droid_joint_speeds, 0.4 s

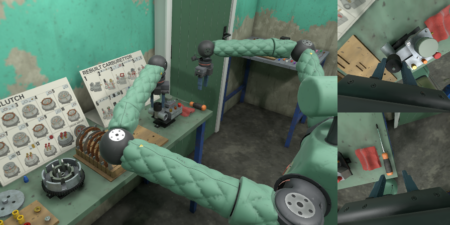R joints 127 58 -118 106 109 -89 -136, 732 -369 972, 0 0 -100, -2 -100 0, 46. L joints 98 18 -82 87 -83 100 -162, 806 -73 956, 0 0 -100, -78 -63 0, 40. Torso joints 451. Base. Camera 49 835 1626, 52 -68 -52, -79 -61 2

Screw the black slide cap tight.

[0.00, 0.00, 0.00, 0.00, 0.00, 0.00, 0.00, 0.58, 0.00, 0.00, 0.00, 0.00, 0.00, 0.00, 0.13, 0.50, 0.000, 0.000, 0.000, 0.000]
